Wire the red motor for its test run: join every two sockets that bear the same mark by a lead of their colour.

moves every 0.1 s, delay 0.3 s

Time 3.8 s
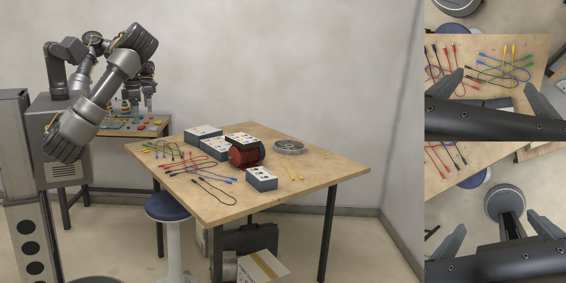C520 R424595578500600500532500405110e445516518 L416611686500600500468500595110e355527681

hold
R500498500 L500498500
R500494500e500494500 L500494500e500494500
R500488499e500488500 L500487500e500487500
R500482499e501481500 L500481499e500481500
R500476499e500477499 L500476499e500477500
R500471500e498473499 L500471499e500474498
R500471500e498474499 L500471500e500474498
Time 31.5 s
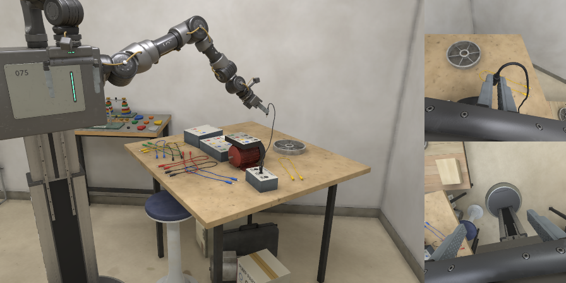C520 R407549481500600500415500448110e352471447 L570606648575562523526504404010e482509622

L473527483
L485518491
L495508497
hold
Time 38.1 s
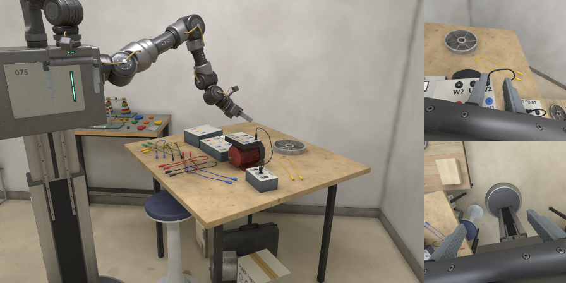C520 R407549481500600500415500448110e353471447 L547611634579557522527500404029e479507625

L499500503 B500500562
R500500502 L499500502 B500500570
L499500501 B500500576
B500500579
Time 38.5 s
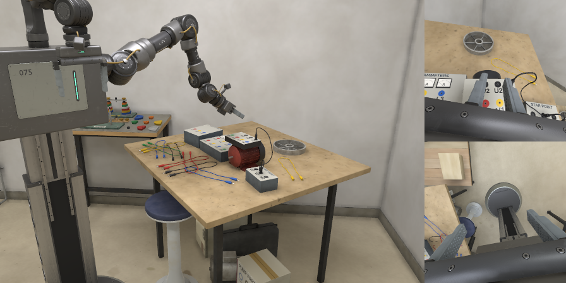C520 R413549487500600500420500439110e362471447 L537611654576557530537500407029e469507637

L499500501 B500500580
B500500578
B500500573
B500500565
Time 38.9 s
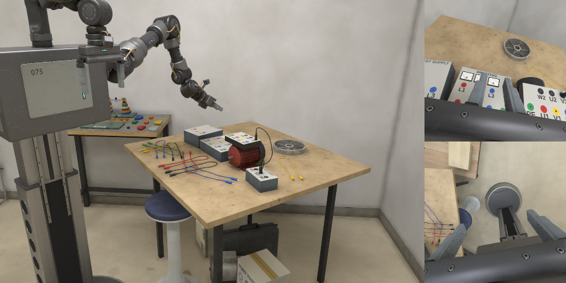C520 R423549501500600500435500424110e382471451 L509611690568557546556500417029e447507659

L500499498 B500500557
R500500498 B500500546
L501499498 B500500532
B500500518
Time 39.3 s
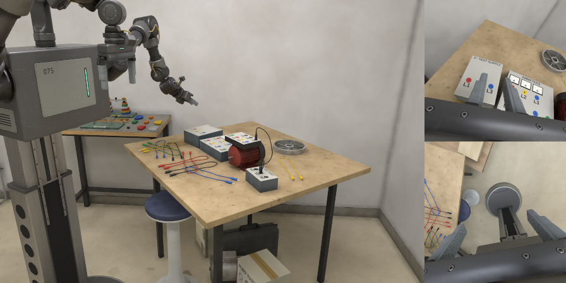C520 R429549516500600500452500412110e400471459 L474611720557558559572500430029e420507676

R500500498 L502499498 B503500506
B515500500
B531500499
R505501497 B545500500
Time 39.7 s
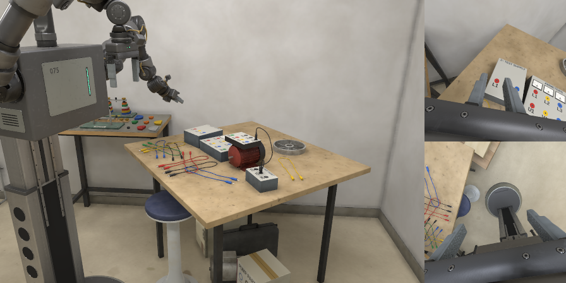C520 R432549524500600500462500408110e408471464 L455611731551557564579500438029e405507682

L507501497 B553500500
B553500500
B545500500
B530500500
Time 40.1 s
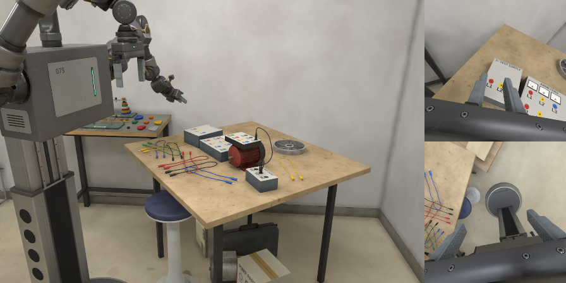C520 R440548520501600500462500408110e418470460 L464611727551557564579499438029e415507678

B513500501
B502500509
B499500523
L497500501 B499500539
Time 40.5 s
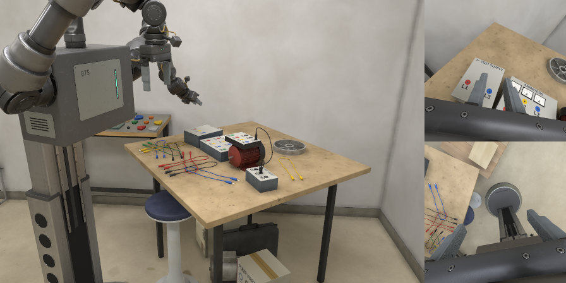C520 R461549512499600500462500408110e435471453 L484611718550558565579500438029e432507671

L501501501 B500500553
L501501501 B500500564
R501500501 B500500571
B500500575
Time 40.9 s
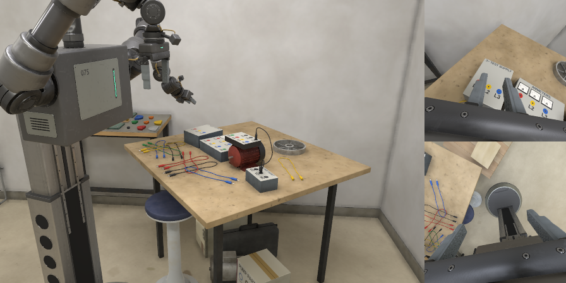C520 R459548516500600500467500406110e440471456 L471611724547557567582500443029e425507673

R496499501 B500500575
B500500573
B500500567
B500500557
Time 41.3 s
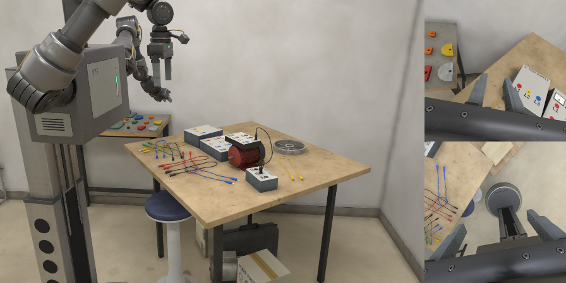C520 R461549532500600500486500401110e453471469 L432611738533557575592500460029e396507679

B500500543
L501499499 B500500529
R500500498 L501499499 B500500513
L503499499
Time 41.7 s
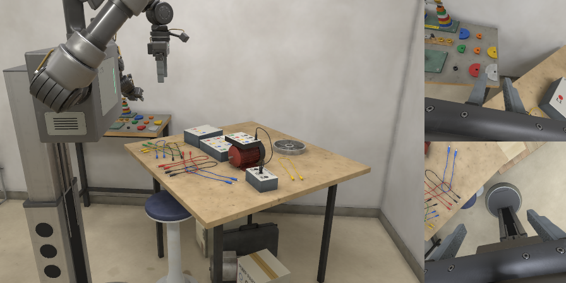C520 R459549548500600500505500400110e463471484 L390611744518557580598500478029e367507679

hold
hold
hold
hold
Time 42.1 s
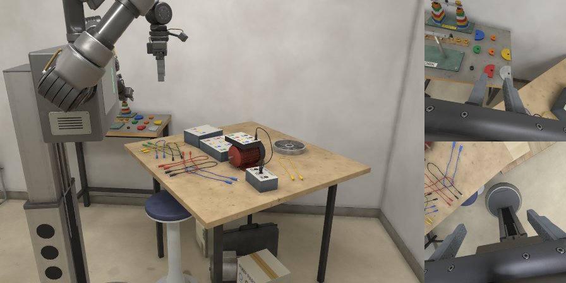C520 R457549552500600500511500401110e466471488 L379611744514557581599500484029e359507678

L508507490494500499500
L519515479488499499500
L528521469483498499500
L531523465482498499500
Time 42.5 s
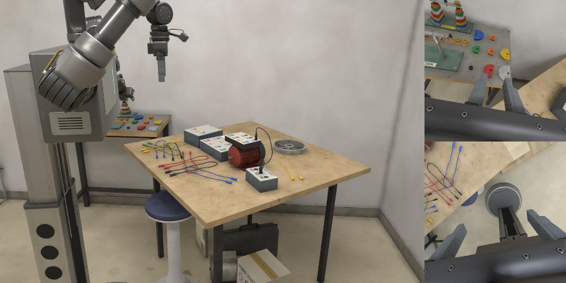C520 R458549551500600500511500401110e466471488 L380611744514557581599500484029e359507678

L533524463481498499500
L533525462480498499500
L533525461479497499500
L534524461480497499500
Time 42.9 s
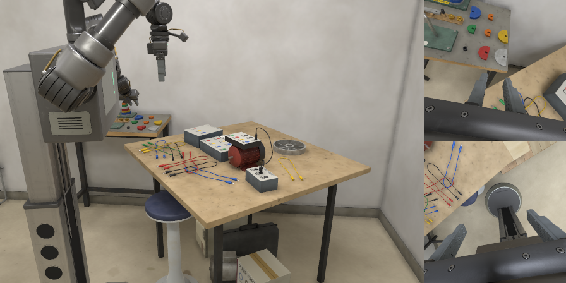C520 R458549551500600500510500401110e466471488 L389618734513571569599495486029e362505679

L535524460480497500500
L535524460480497500500
L536525459480497500500
L536525459480497500500
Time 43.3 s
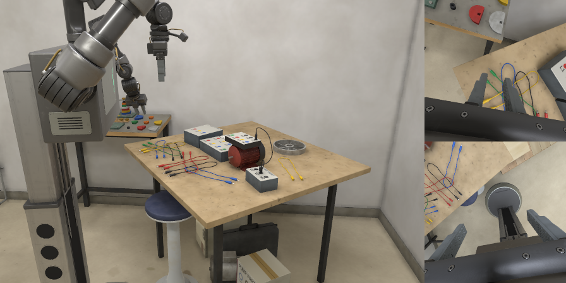C520 R458549551500600500511500401110e466471488 L402628719513587548599490491029e368508681

L536525458480497501500
L536524458481497502500
L536524458481497502500
L536524458481497502500
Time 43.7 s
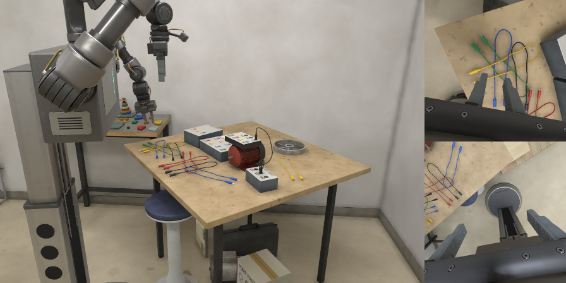C520 R458549551500600500511500401110e466471488 L416637704511596524599489498029e374517686

L536525458481497502500
L536525458481496502500
L535526459481496502500
L533526461482497503500
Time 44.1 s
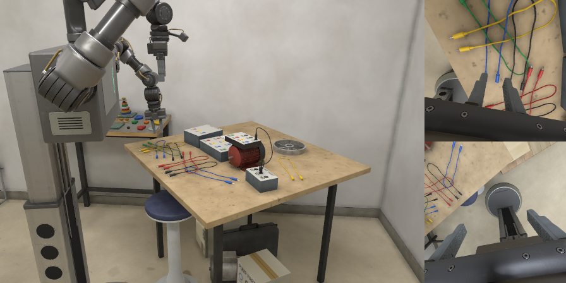C520 R458549551500600500511500401110e466471488 L430647688509600499600491505029e382532690

L529524466485498503500
L523519474488498502500
L513511485493499501500
hold
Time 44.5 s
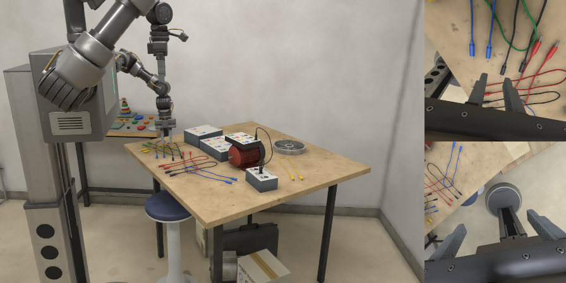C520 R458549551500600500511500401110e466471488 L443657672506596474599497511029e391551690

hold
hold
L499500500
hold
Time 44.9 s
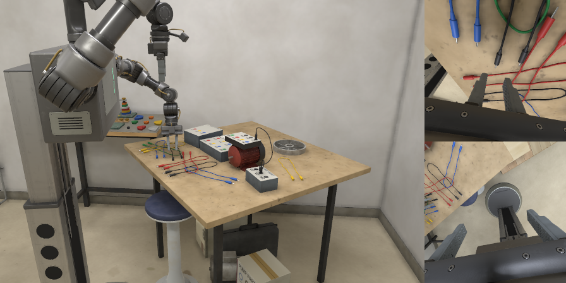C520 R458549551500600500511500401110e466471488 L450662665505593463599500513029e397560689

hold
L499501501
hold
hold
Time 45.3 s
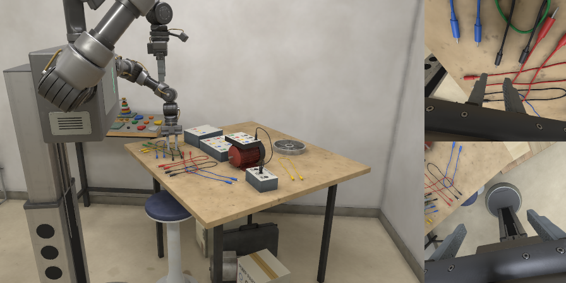C520 R458549551500600500511500401110e466471488 L450662665505593463599500513029e397560689

hold
hold
L501506501494500499500
L501513503488500498500
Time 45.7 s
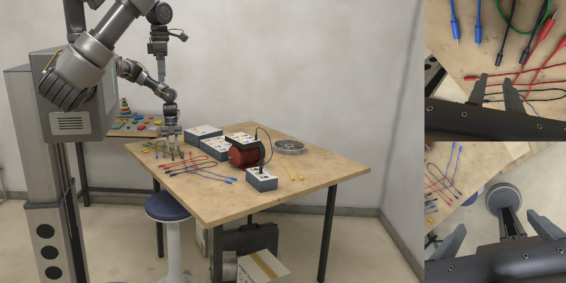C520 R458549551500600500511500401110e466471488 L449662665505593463599500513029e397560689

L500521505484499498500
L501523506484499498500
L501524504489500499500
L501521501495500499500
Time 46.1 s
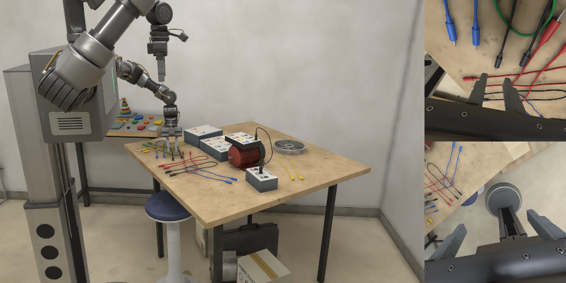C520 R458549551500600500511500401110e466471488 L450666666506589454599500513029e397563688

L500513499
L499506499500500500500
hold
L500500500500500500471
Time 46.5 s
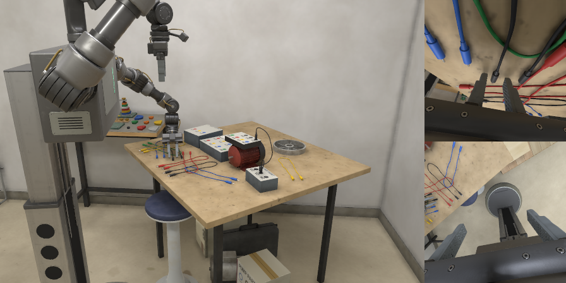C520 R458549551500600500511500401110e466471488 L450674667508582443599500513029e403573685

hold
hold
hold
hold
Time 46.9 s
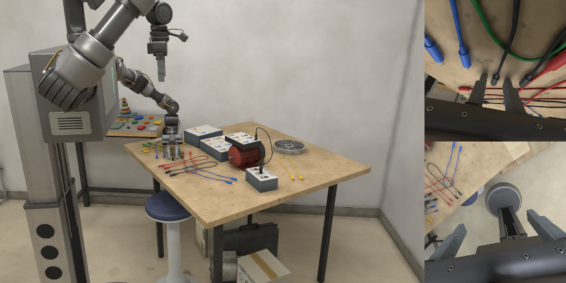C520 R458549551500600500511500401110e466471488 L450675667508582443599500513029e404574684

hold
L500497500
L500481500497501499500
L500462500495502498500
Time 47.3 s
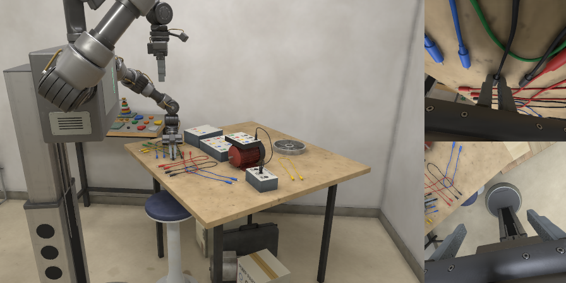C520 R458549551500600500511500401110e466471488 L450675667508582443599500513010e404574684

L499445499492503496500
L498439497491504494500
L500436496490505492500
L501435495490506491500
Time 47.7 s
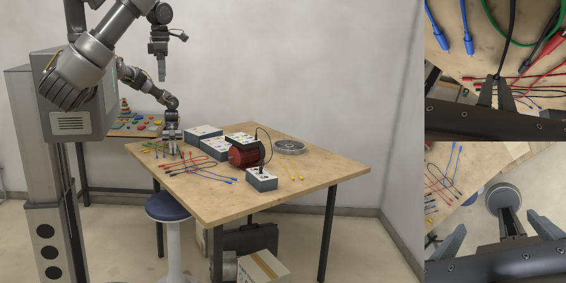C520 R458549551500600500511500401110e466471488 L450666667508579440599499512010e402570686

L502436495490506490500
L501436494490506489500
L500435494490506488500
L500435494490506487500
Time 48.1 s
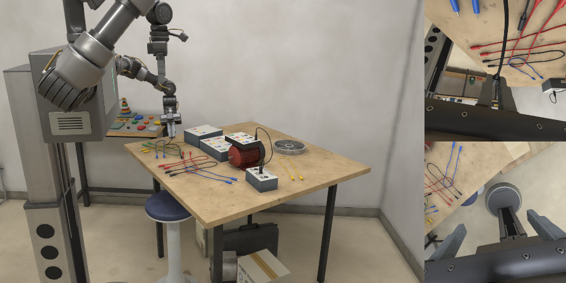C520 R458549551500600500511500401110e466471488 L450641666512570430599489506010e395556690

L500436494491507485500
L500436494492507484500e481473499
L500435494493507483500e480475497
L500435495494507482500
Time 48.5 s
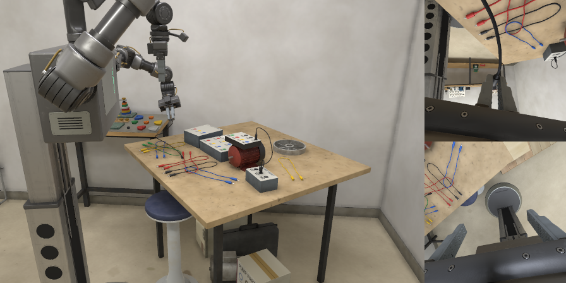C520 R458549551500600500511500401110e466471488 L450616664517559421596473500010e388543691

L499439495495507481500
L499442495496507480500
L500447494497507480500
L500452493499507480500
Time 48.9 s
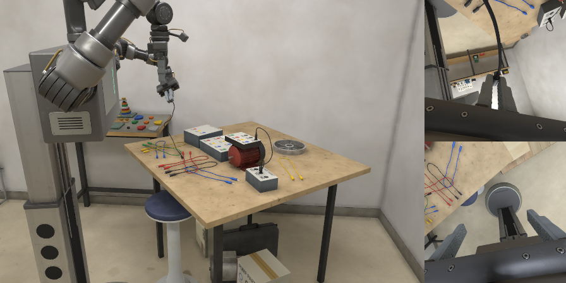C520 R458549551500600500511500401110e466471488 L450591662521548415587451494010e381532690

L501458492500507480500
L502462490500508480500
L502466488500508480500
L503470485501509481500
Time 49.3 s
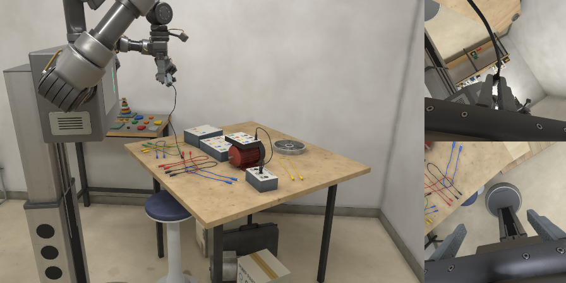C520 R458549551500600500511500401110e466471488 L450571660525540412570430488010e373525688

L504475483501510481500
L506478481502511481500
L506482478501511482500
L507486476501511482500
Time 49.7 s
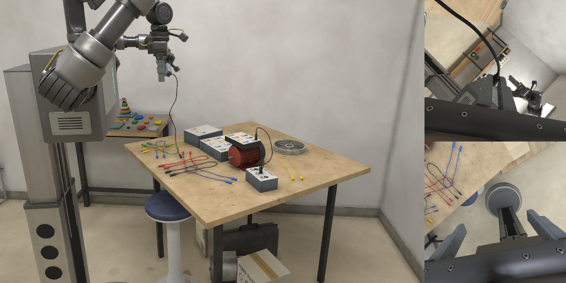C520 R458549551500600500511500401110e466471488 L451558655524535409548414480010e369524686

L508490474501511483500
L509492472501511483500
L511496469501511482500
L512499467501512482500
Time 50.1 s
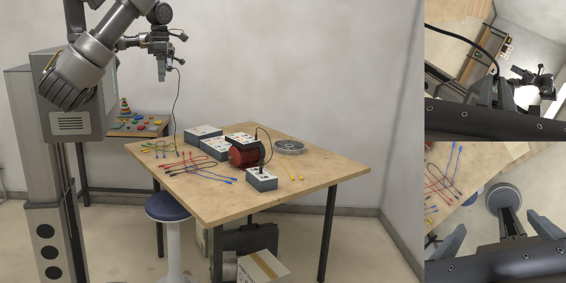C520 R458549551500600500511500401110e466471488 L453552646518531407522406473010e370526687

L513503464501512482500
L515504463501511482500
L517506460501509481500
L518507457500508481500
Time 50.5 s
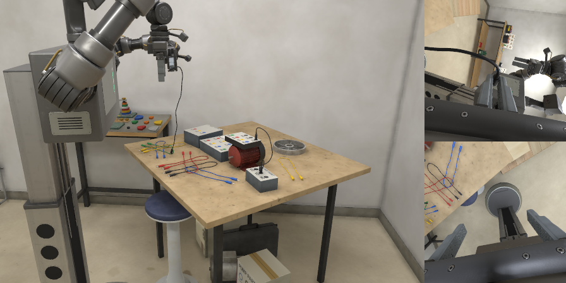C520 R458549551500600500511500401110e466471488 L457551634510530405494405470010e376531689

L519507454500507480500
L521507453499506480500
L523507450498504479500
L525508447498502479500
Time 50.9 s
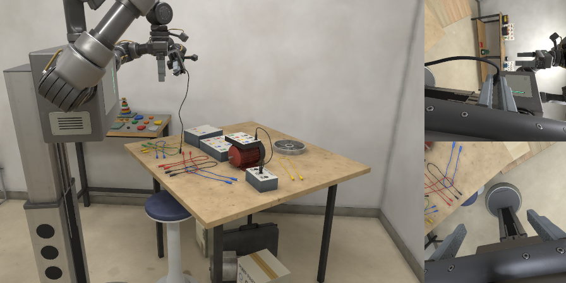C520 R458549551500600500511500401110e466471488 L464553618505529404467410471010e387538691

L525510446498498481500e537522494
L524515447499495483500
L522528452501490487500
L520540462503487492500
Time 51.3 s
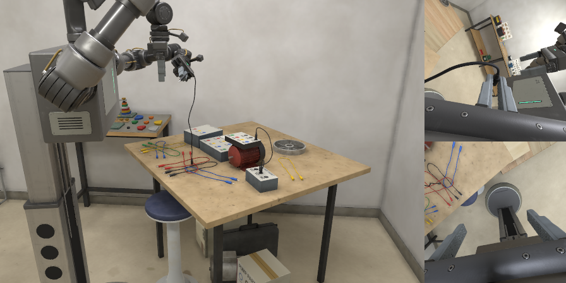C520 R458549551500600500511500401110e466471488 L473556599508525404442423475010e402548690

L519548477506483497500
L520550489508481499500
L523546499509479500500
L527540503508479500500
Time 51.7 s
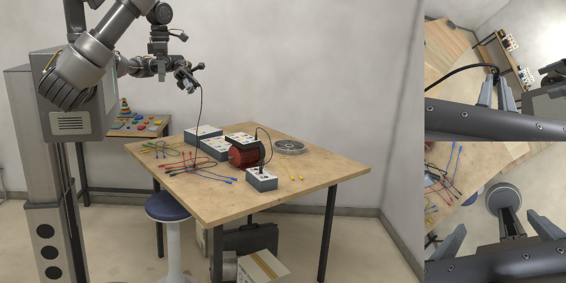C520 R458549551500600500511500401110e466470488 L482567581523525406434433466010e414557687

L531532505508479499500
L533528505508480498500
L535524506507479498500
L536522507506479498500
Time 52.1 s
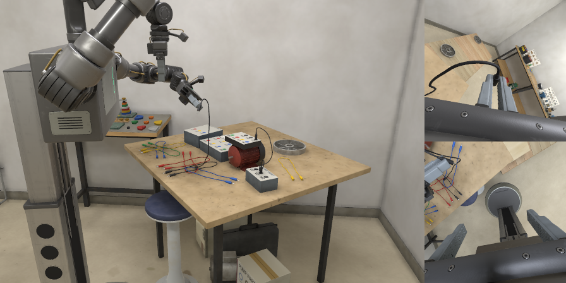C520 R458549551500600500511500401110e466470488 L491584580547534419446438443010e417564685

L535521507506479498500e520520485
L532519507506480499500
L522512504504486499500
hold
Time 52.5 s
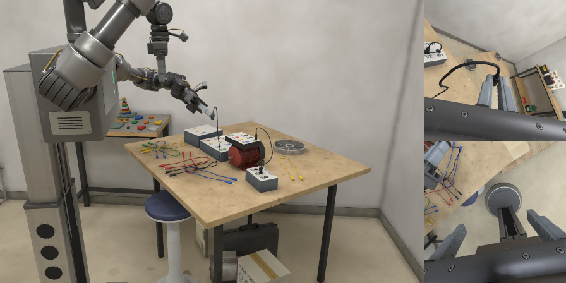C520 R458549551500600500511500401110e466470488 L505593583568539437462445425010e423572680

hold
L499500501
hold
hold
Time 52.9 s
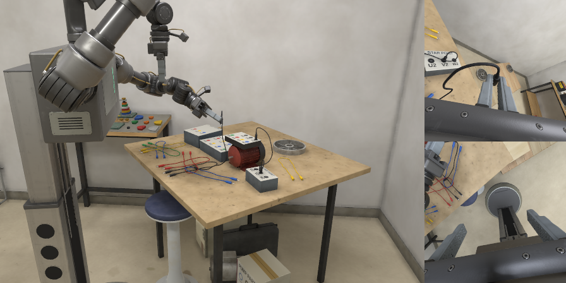C520 R458549551500600500511500401110e466471488 L512597584577540451474449418010e429578676

hold
L513507502502492501500
L525514504504484501500
L532518505505480501500
